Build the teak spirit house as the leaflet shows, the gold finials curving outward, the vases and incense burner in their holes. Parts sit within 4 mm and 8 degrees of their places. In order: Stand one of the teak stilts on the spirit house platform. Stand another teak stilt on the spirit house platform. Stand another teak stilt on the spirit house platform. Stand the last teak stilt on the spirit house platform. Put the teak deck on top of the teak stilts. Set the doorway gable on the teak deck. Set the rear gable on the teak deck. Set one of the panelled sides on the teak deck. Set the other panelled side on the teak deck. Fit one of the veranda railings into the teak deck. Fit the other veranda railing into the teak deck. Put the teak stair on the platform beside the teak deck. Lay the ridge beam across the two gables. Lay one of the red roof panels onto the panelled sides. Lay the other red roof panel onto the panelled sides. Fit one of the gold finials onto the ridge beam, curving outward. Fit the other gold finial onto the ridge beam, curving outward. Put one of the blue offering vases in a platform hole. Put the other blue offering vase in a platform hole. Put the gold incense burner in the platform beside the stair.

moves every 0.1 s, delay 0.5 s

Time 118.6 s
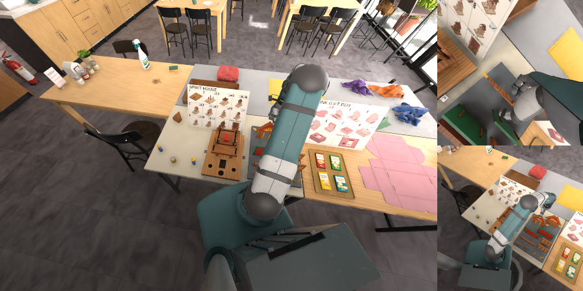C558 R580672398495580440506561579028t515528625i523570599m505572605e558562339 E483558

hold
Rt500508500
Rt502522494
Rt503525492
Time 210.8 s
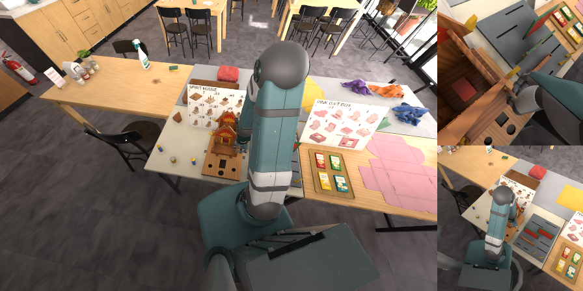C558 R519683360440579507580561500002t519560614i522576598m505578605e530542322 E483558

hold
hold
R500503501
R500505501
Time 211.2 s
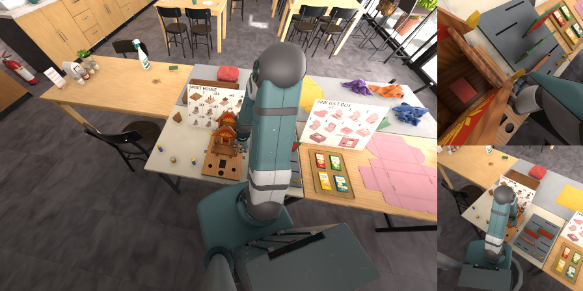C558 R519684361440580501580560495002t519560614i522576598m505578605e530543324 E483558

hold
hold
R500501499
hold
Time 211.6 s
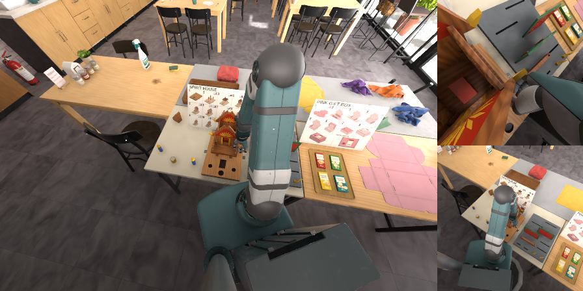C558 R519685362440580501580560495002t519560614i522576598m505578605e529544325 E483558

Rt498489506i500499500m500499500
Rt499479508
Rt501476509
Rt500479506i500501500m500501500
Rt497482503
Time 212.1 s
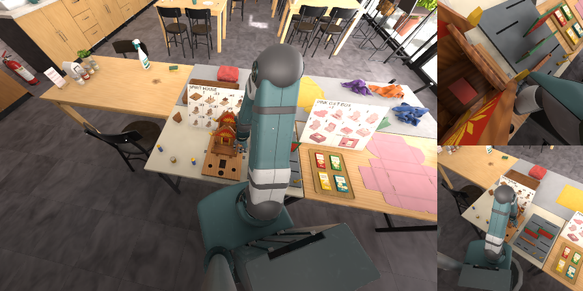C558 R519685362440580501580560495001t519560614i522576598m505577604e529544325 E483558

Rt496490501
Rt497496500
hold
hold
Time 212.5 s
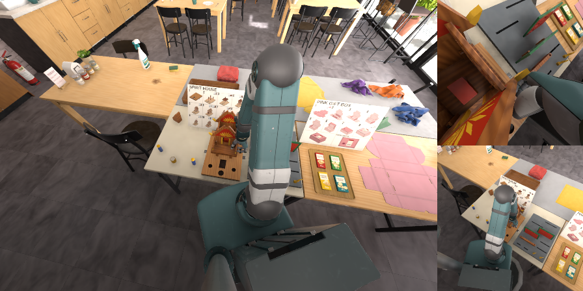C558 R519685362440580501580560495023t519538623i522575598m505577604e529544325 E483558

hold
R501497500
R503492500
R503483500
R501476500
R500478499
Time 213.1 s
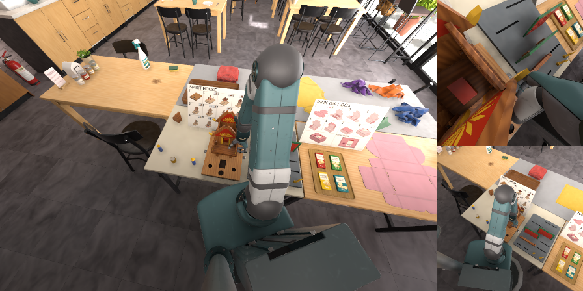C558 R519685362440580501580560495033t515529624i522576598m505578604e529544325 E483558

R500485500
R500492501
hold
hold
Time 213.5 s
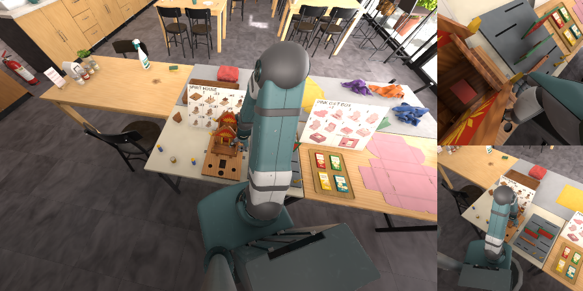C558 R520679362440580501580560495033t515529624i522576598m505578604e530540319 E483558

hold
hold
B500500501
B500500504
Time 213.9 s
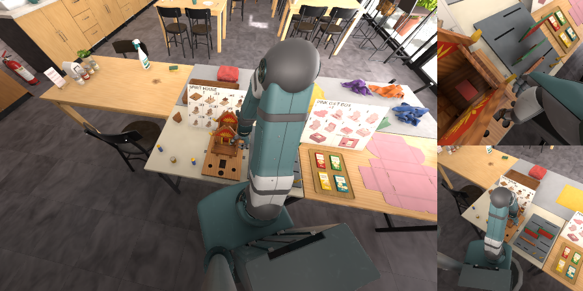C558 R520674362440580501580560495033t515529624i522576598m505578604e530538315 E483558

B500500507
B500500509
B500500510
B500500512
B500500514
B500500515
B500500515
